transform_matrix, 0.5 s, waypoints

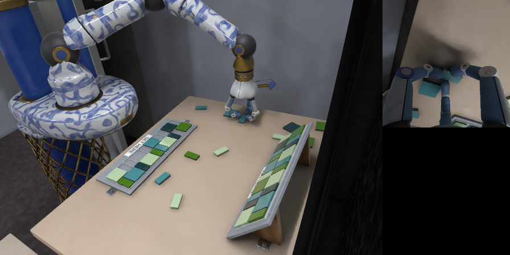R 545 285 7, 0 0 -100, 1 -100 0, 19, tips 0 -16 131, 17 8 132, -17 8 132. Base. Camera 865 -470 523, -50 67 -55, 84 53 -12
matrix: 1.000 0.006 0.003 0.545 0.006 -1.000 0.001 0.285 0.003 -0.001 -1.000 0.007; gripper: 0.019; thumb: 0.000 -0.016 0.131; index: 0.017 0.008 0.132; middle: -0.017 0.008 0.132
base: 0.000 0.000 0.000

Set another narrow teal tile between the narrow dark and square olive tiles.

matrix: 0.921 0.389 -0.020 0.502 0.389 -0.921 0.006 0.240 -0.016 -0.014 -1.000 0.033; gripper: 0.005; thumb: 0.000 -0.015 0.130; index: 0.011 0.007 0.129; middle: -0.011 0.006 0.129
